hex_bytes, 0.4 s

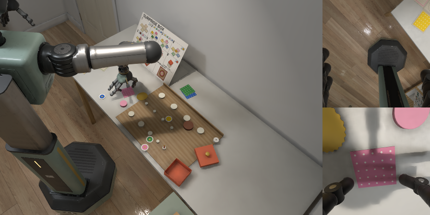R -205 1216 1001, 0 100 0, -92 0 -38, 62, tips 0 -41 139, 23 101 130, 0 39 141, -23 102 129. L -761 855 1158, 0 100 0, 100 0 -9, 126, tips 0 76 145, 23 -74 147, 0 -74 147, -23 -74 147. Base. Camera 1252, 1 82 58, 100 -1 0

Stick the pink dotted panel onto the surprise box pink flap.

81F7FC8F6807808777824800800800800800800800800800800800800800800800800800800000800800800800800800800800800800800800800800800
